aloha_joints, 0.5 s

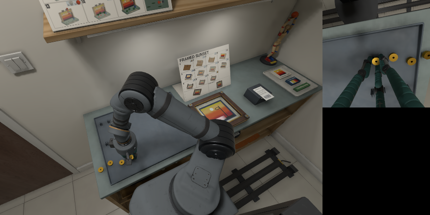R joints 56 -106 51 112 -5 20 12, 368 141 18, 0 0 -100, -55 84 0, 25. Torso joints 753. Base. Head -26 50. Camera 9 136 822, 58 -28 -77, -43 -90 0
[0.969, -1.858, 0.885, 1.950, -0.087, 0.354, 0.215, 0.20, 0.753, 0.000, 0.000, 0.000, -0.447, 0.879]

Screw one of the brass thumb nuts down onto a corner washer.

[1.014, -1.876, 0.737, 1.997, -0.116, 0.469, 0.149, 0.12, 0.754, 0.000, 0.000, 0.000, -0.445, 0.879]
